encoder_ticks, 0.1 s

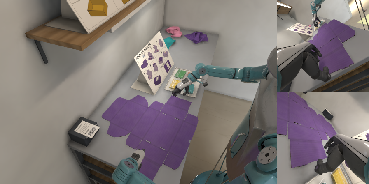R joints 22 46 -22 99 66 -55 -27, 493 -269 813, 7 7 -99, 71 70 10, 29, tips 16 17 107, 16 77 107, 6 44 75. L joints 32 32 -9 82 75 -89 -70, 486 272 826, 1 -11 -99, -21 97 -11, 27, tips 16 -18 107, 16 -76 107, 6 -44 74. Torso joints 297. Base. Camera 279 606 1667, 38 -62 -68, -86 -50 -2
2300,2574,1799,3180,2804,1418,1736,29,16,17,107,16,77,107,6,44,75,2407,2415,1947,2984,2904,1034,1254,27,16,-18,107,16,-76,107,6,-44,74,297,0,0,2048

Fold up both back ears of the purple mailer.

2295,2561,1788,3147,2811,1437,1696,29,15,16,107,16,77,107,6,44,75,2400,2402,1935,2928,2898,1059,1185,29,16,-16,107,16,-78,107,6,-44,75,297,0,0,2048
